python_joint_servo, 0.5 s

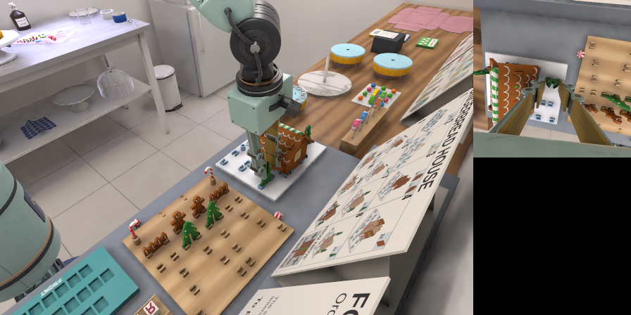R joints 46 39 103 8 34 37, 601 -555 981, 10 0 -99, -99 -2 -10, 36. Torso joints 160. Base. Camera 178 -880 1494, 52 53 -67, 67 -74 -6
arm.servo_j([0.804, 0.688, 1.791, 0.136, 0.597, 0.640])
arm.gripper.move(0.036)
torso.move(0.160)
base.move(0.000, 0.000, 0.000)

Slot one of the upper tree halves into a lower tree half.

arm.servo_j([0.813, 0.632, 1.785, 0.126, 0.658, 0.644])
